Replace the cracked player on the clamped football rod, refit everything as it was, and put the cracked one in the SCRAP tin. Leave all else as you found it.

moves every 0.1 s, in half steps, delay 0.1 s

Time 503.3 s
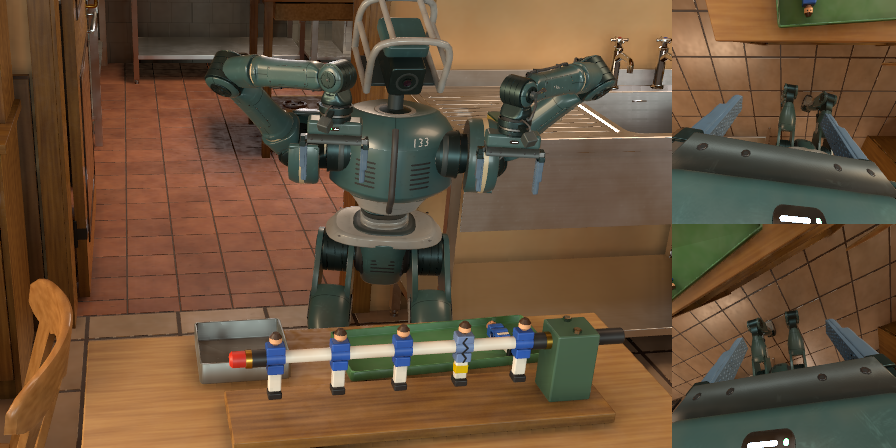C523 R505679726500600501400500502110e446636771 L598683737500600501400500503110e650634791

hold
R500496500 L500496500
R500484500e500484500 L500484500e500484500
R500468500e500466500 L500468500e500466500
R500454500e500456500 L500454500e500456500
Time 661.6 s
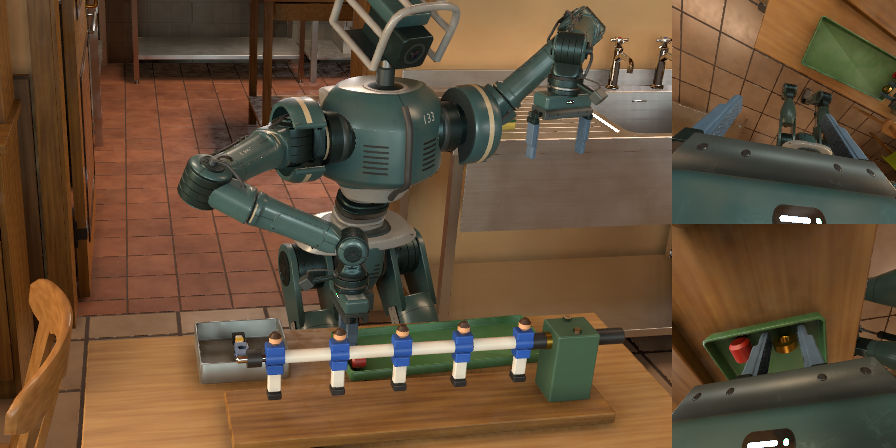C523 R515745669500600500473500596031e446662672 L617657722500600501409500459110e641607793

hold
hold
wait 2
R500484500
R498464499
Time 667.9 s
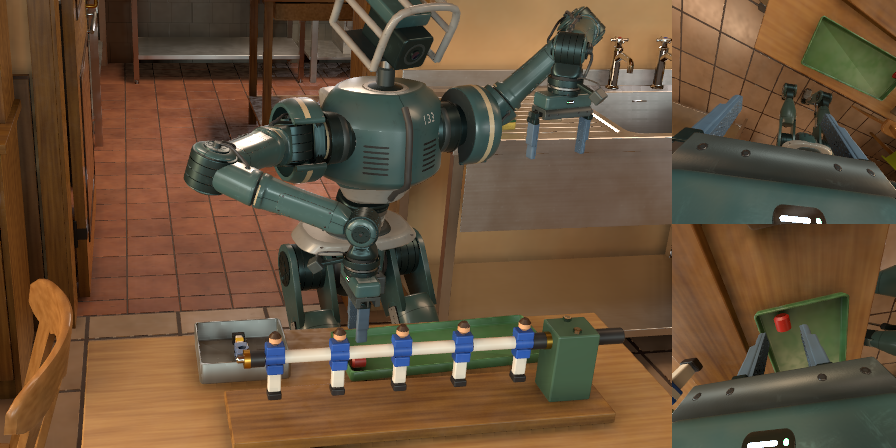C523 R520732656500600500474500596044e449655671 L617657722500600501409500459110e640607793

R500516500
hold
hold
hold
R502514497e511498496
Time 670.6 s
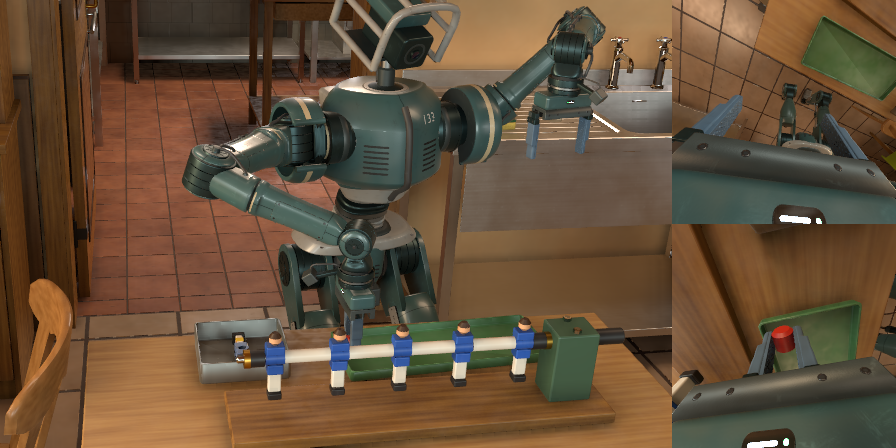C523 R514731651500600500474500596026e445656673 L617657722500600501409500459110e641607793

R400464443502504501500e438490541
R397468441499504502500
R398468439
R398468439499502502500
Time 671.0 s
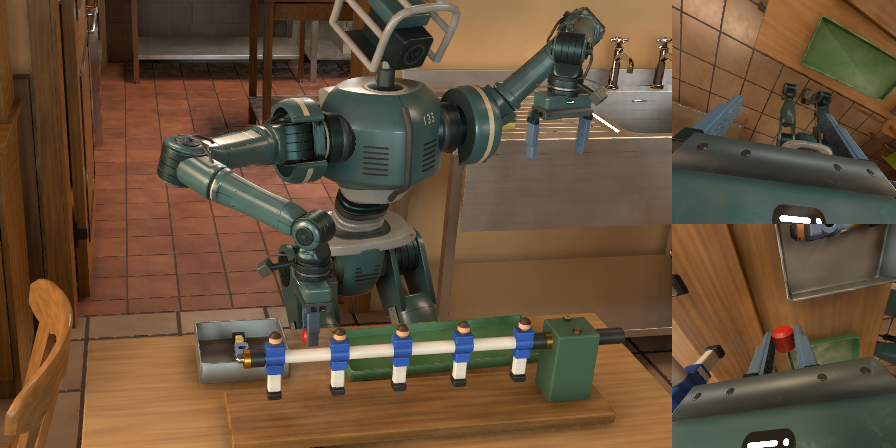C523 R492724638500600500476500597026e432655682 L617657722500600501409500459110e640607793

R400468440500504500500
R400468440
R398468439499504502500
R402470437e499492502
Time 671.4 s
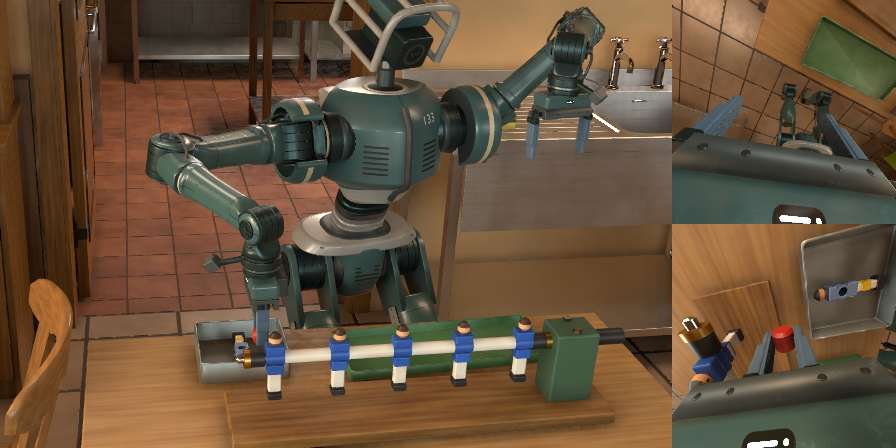C523 R470717625501600500478500598026e427656686 L617657722500600501409500459110e640607793

R415480427500502503500
R434490416
R468504414
R498514420499502502500
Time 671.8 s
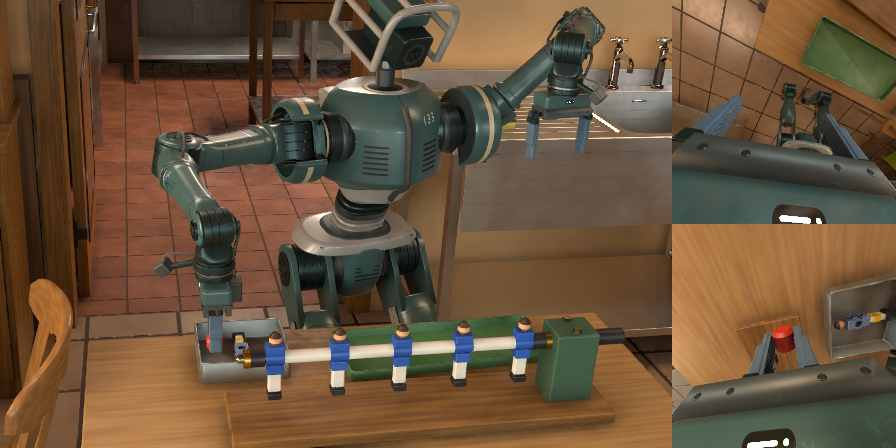C523 R456714608500600501479499598026e435654680 L617657722500600501409500459110e640607793

R523516447
R536510477
R528504494
R514502498
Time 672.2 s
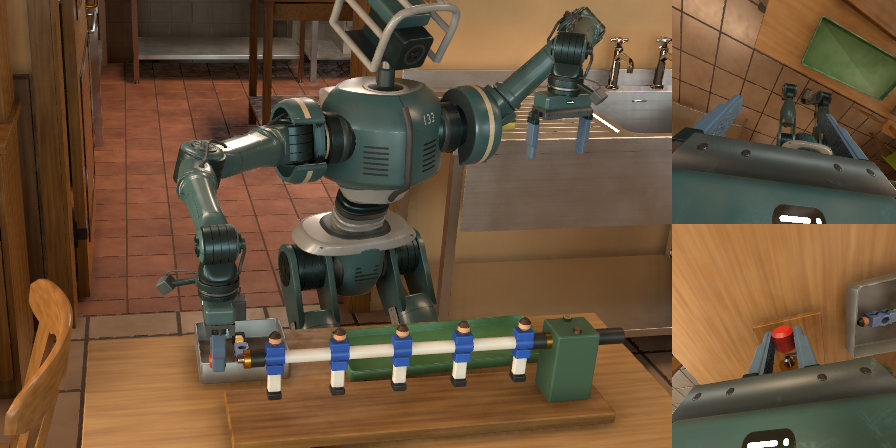C523 R461716601499600500480500598026e444655674 L617657722500600501409500459110e640607793

hold
hold
R502500501
hold
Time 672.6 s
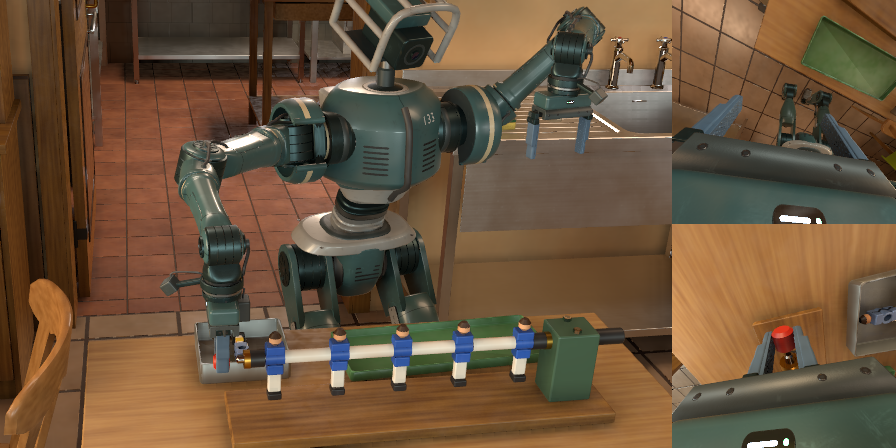C523 R462717601500600500480500598026e444655674 L617657722500600501409500459110e640607793

hold
R506498502
R515498504
R522498504
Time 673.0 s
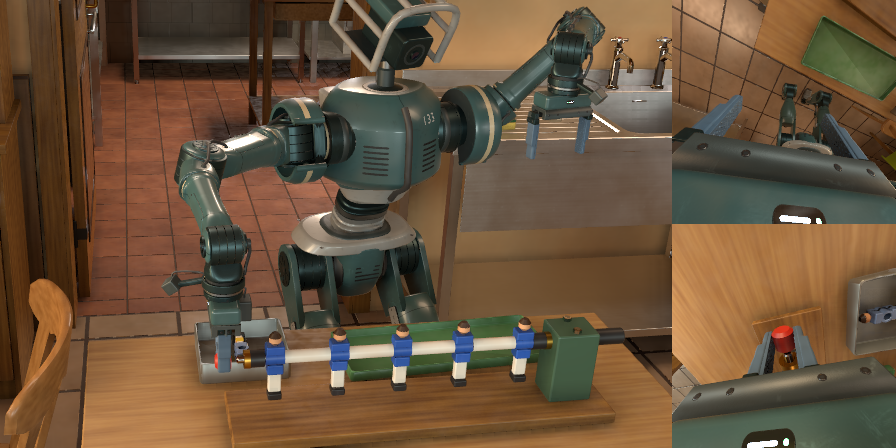C523 R463717601500600500480500598026e444655674 L617657722500600501409500459110e640607793

R522500504
R518500503
R515502504500498497500
R519502505
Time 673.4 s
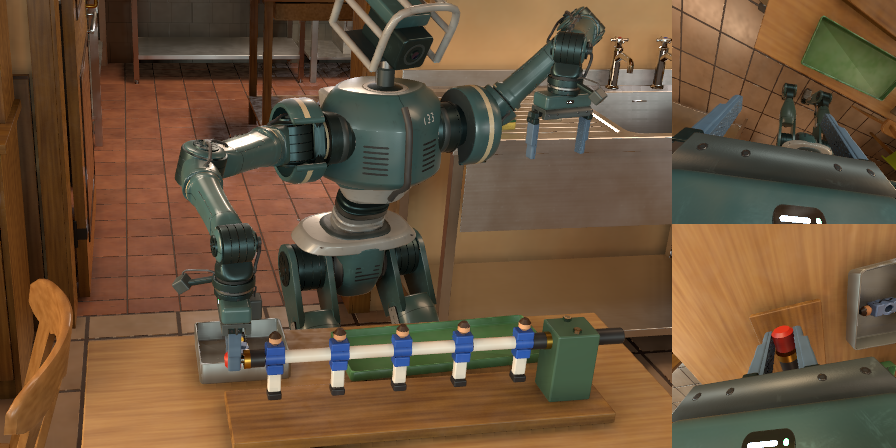C523 R467716602500600500480500598026e444655674 L617657722500600501409500459110e640607793

R524502506
R526502505
R532502507
R532502507
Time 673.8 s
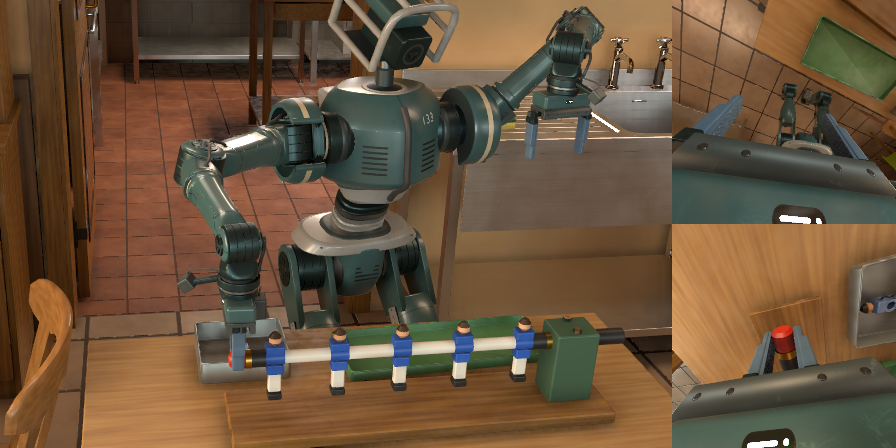C523 R468716602499600499481501598026e444655674 L616657722500600501409500459110e640607793

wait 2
R521502506
R512502504
R503500502
R497500500
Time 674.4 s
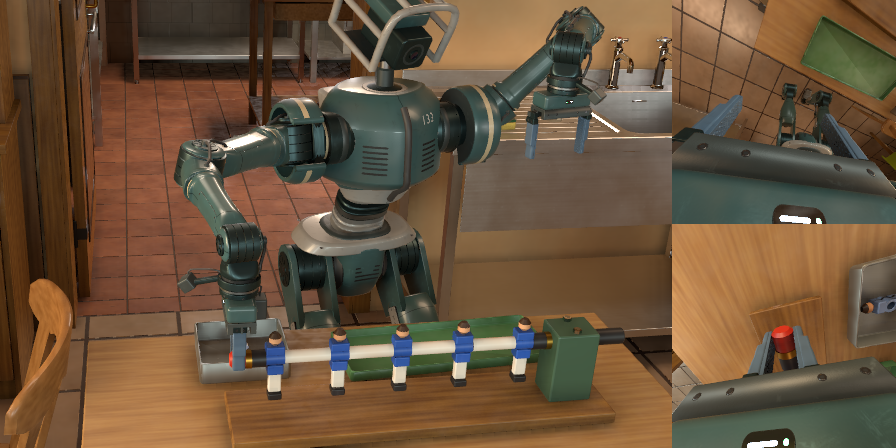C523 R468716602499600499480501598026e444655674 L617657722500600501409500459110e641607793

R496500499
R497500500501500498500
hold
hold
R496500499501500498517
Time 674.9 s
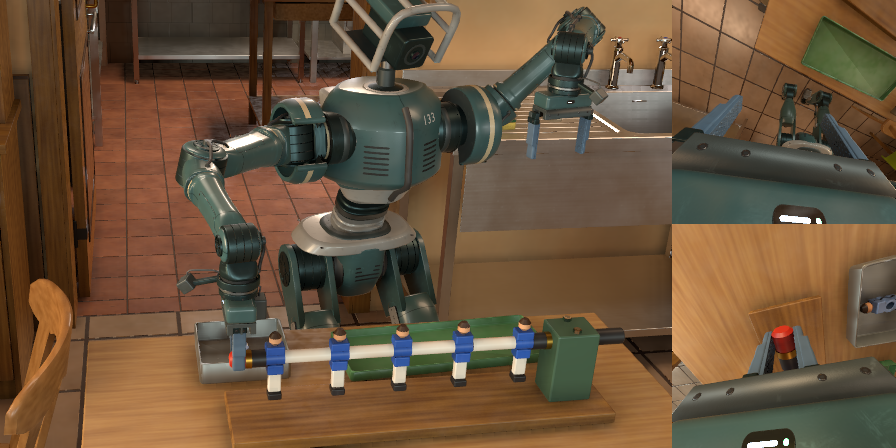C523 R468716602500600500480500598026e444655673 L617657722500600501409500459110e640607793

hold
hold
hold
hold
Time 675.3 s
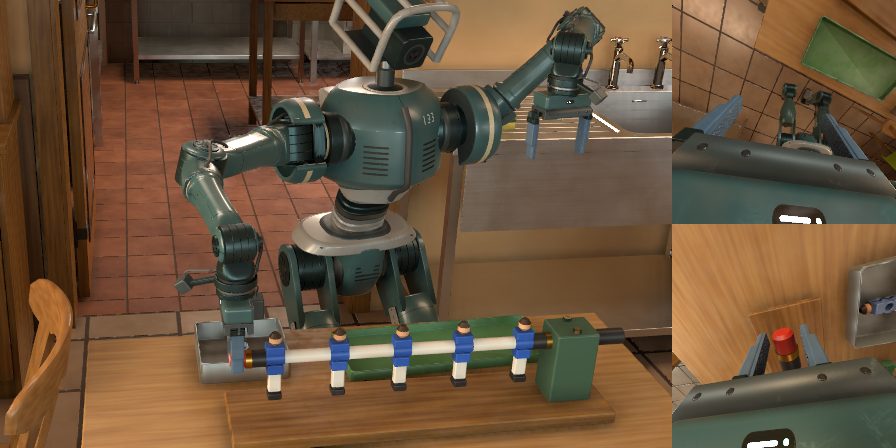C523 R468716602500600500480500598043e444655673 L617657722500600501409500459110e640607793

hold
R500484500
R499464502
R498434506e495472506
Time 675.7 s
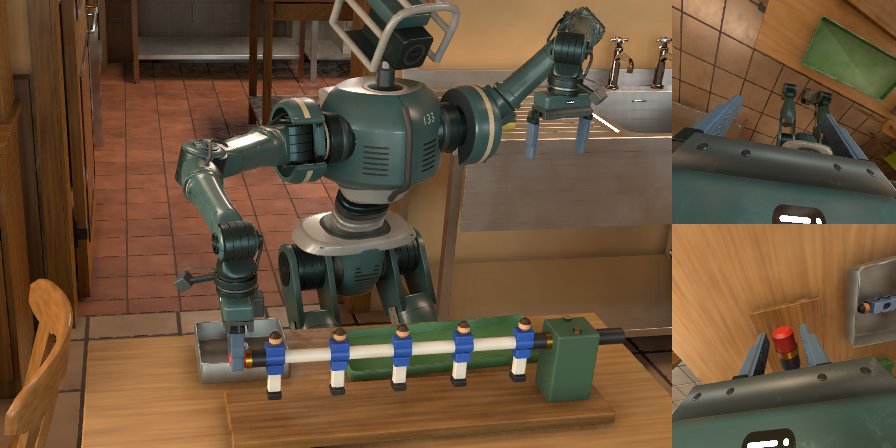C523 R467713602500600500480500598043e444654674 L617657722500600501409500459110e640607793

R497416518500500500526e487462513
R494422544
R485442572
R479466593
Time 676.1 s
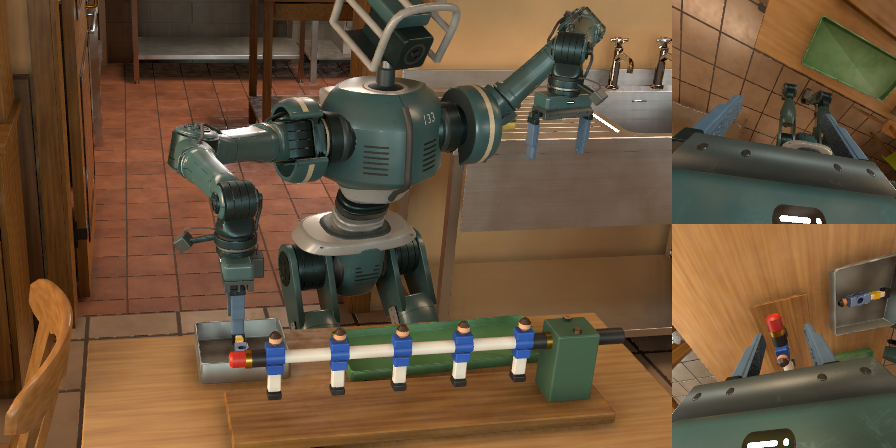C523 R466697611500600500480500598063e436648680 L617657722500600501409500459110e641607793

R479484603
R481494604
R481496597
R485498575
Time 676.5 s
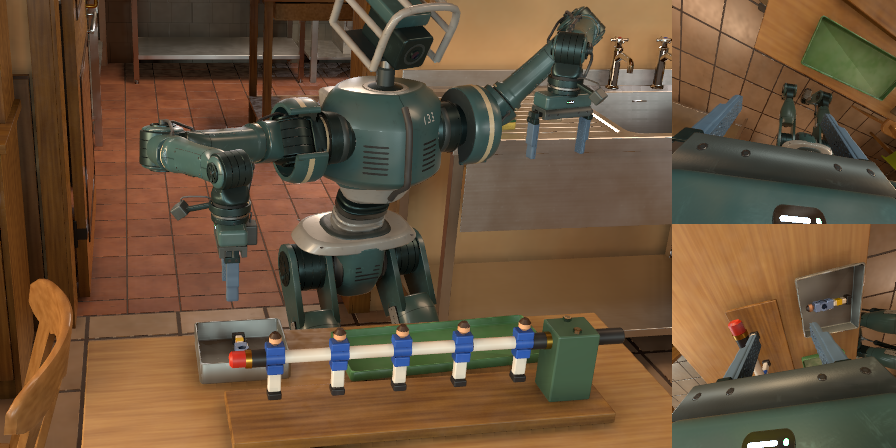C523 R461694632500600499480501598069e421654694 L617657722500600501409500459110e641607793

R491498548
R497500523
hold
R499502502
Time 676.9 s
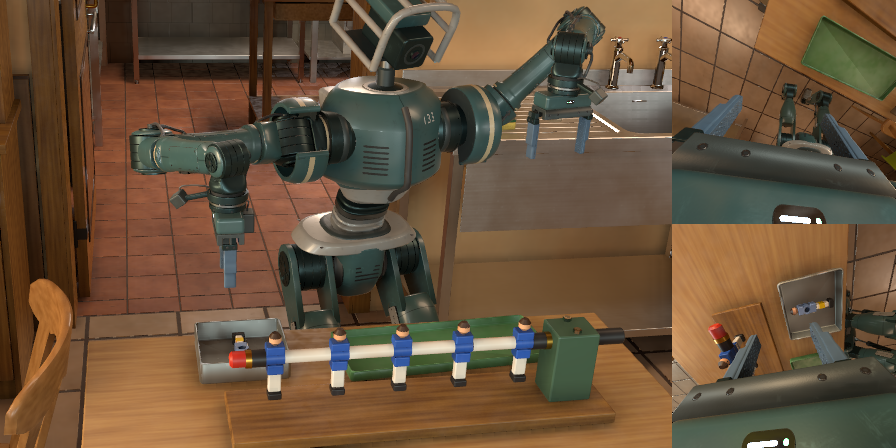C523 R460694639500600500480500598069e417657698 L617657722500600501409500459110e641607793

hold
R500500500
hold
hold
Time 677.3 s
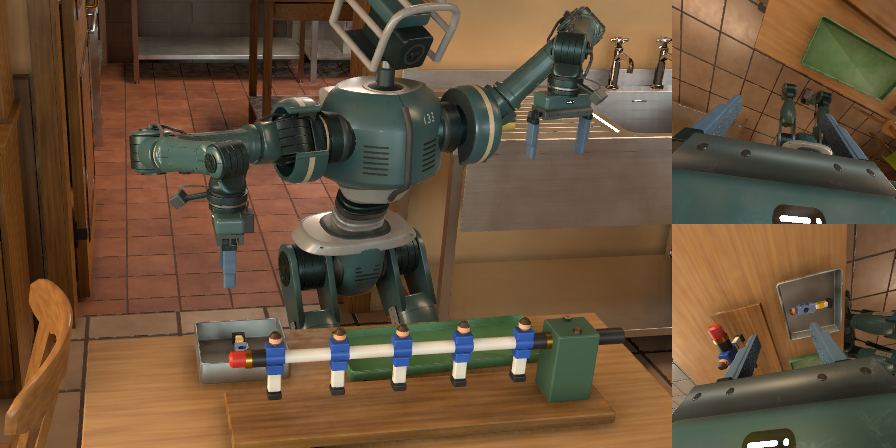C523 R460694639500600500480500598069e417657698 L617657722500600501409500459110e641607793

hold
hold
hold
hold
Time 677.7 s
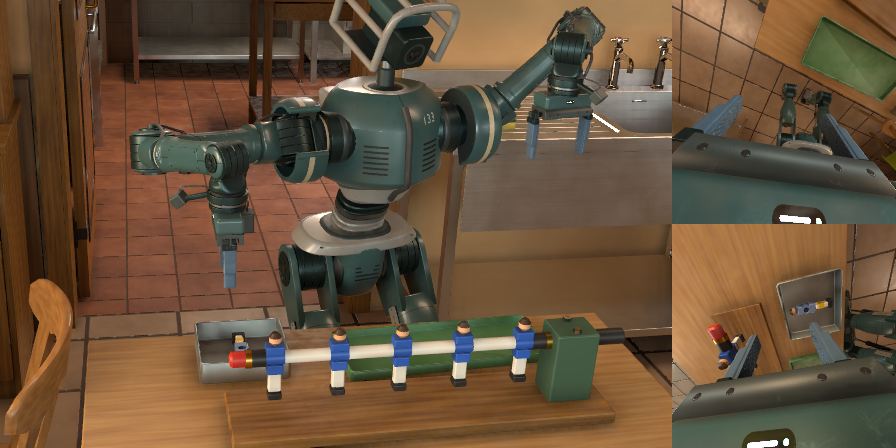C523 R460694639500600500480500598069e417657698 L617657722500600501409500459110e640607793

hold
hold
hold
hold
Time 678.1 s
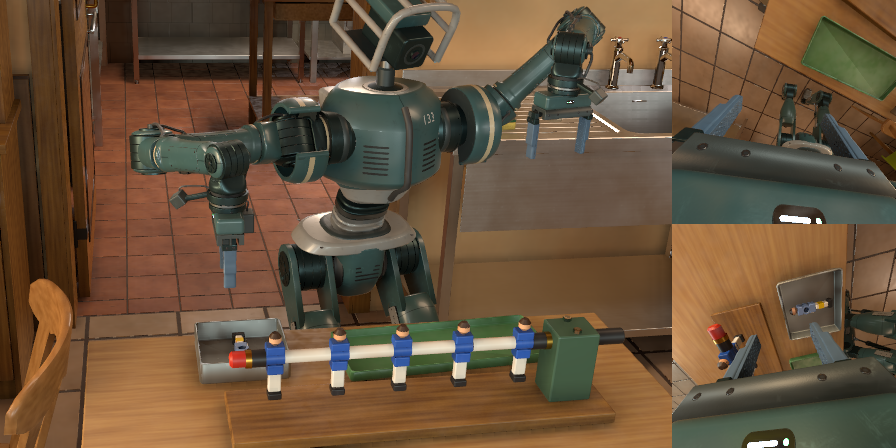C523 R460694639500600500480500598069e417657698 L617657722500600501409500459110e640607793

done
